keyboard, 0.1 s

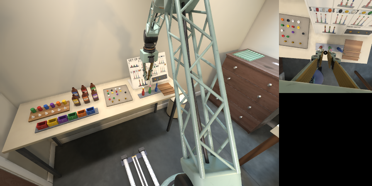R 67 611 881, -2 100 0, 94 2 34, 19. Camera 803, 0 67 74, 100 0 0

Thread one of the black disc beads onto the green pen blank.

> d7 r1 w1 x4
